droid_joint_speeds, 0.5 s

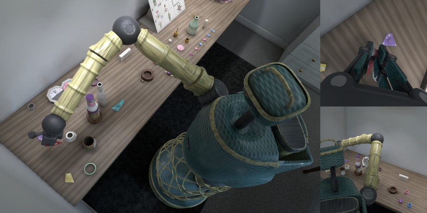R joints 120 22 50 93 98 54 -113, 878 -58 110, 36 -1 -93, -3 -100 0, 13. Torso joints 534. Base. Camera 538 294 1154, -19 -45 -87, -98 8 17

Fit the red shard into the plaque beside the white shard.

[0.09, 0.26, -0.15, 0.03, -0.02, 0.05, 0.16, 0.93, -0.003, 0.000, 0.000, 0.000]
